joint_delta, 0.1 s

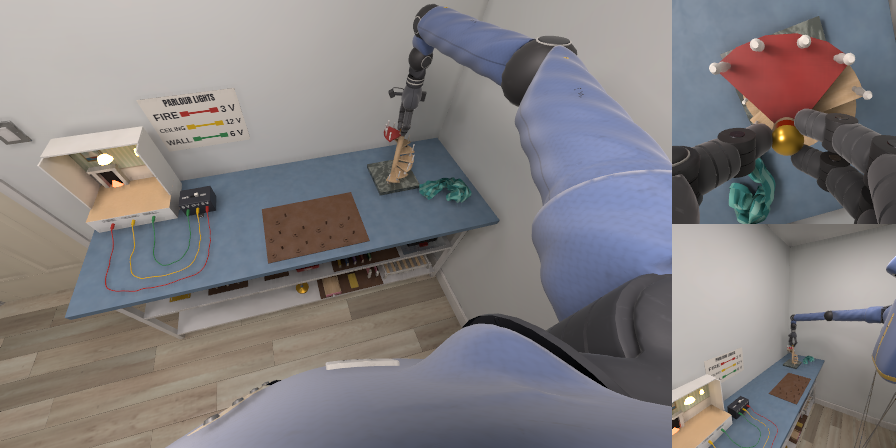R joints 85 36 -91 42 -84 0 120, 974 -528 281, 0 0 -100, 91 -40 -1, 14, tips 0 -20 177, 15 17 178, -15 17 178. Torso joints 929. Base. Head -14 54. Camera 130 -27 935, 56 -14 -82, -25 -97 0

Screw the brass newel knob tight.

R495499511498500491743486t500509497i500492497m500496498 T502 B500500500
